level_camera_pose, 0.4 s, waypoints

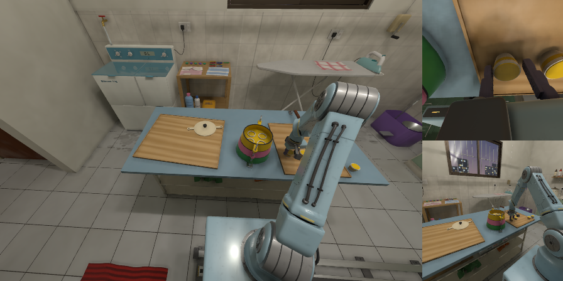R 429 640 489, 0 100 0, 100 0 9, 48. Base. Camera 675, 0 74 67, 100 0 0
R607660372500600500600500509048 B500500500

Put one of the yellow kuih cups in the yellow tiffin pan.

R607659372500600500600500509038
